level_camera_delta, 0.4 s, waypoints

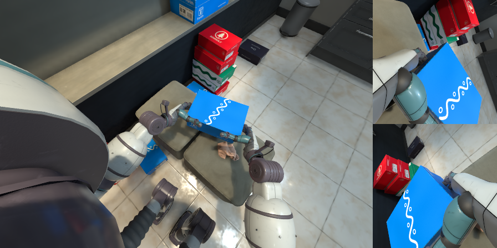R 216 625 267, -68 28 68, 68 57 46, 119, tips 22 -44 130, 30 161 129, 5 163 129. L 63 622 339, 96 27 -5, 11 -56 -82, 119, tips 21 44 130, 30 -161 129, 6 -163 130. Base. Head 37 65. Camera 1207, 0 91 42, 100 0 0

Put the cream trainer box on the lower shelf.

R553466468505510506500t500500500i502481511m502476511 L601465471499529493500t500500500i501521511m501523511
